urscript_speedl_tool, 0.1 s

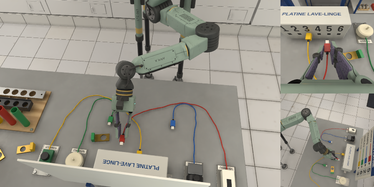R -112 853 424, -9 71 -69, -99 0 14, 19. Camera 928, -4 81 58, 100 5 0

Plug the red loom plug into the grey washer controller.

speedl(in_tool([0.030, 0.015, 0.071, 0.00, 0.00, 0.00]), a=5)
rq_move(255)
